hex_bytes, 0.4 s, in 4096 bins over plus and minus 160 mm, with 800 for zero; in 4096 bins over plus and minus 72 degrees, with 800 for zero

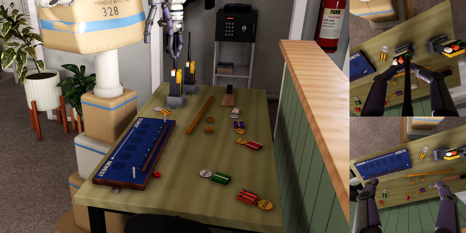R -49 200 1081, 0 100 0, 50 0 87, 126, tips 0 -74 146, 0 74 147. L 4 330 1329, 0 100 0, 55 0 84, 6, tips 0 11 145, 0 -11 146. Base. Camera 533, 0 42 91, 100 -1 0

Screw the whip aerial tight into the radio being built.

800800800800800800000800800800800800800800800800803800B5CFFF800800800800800800800800800
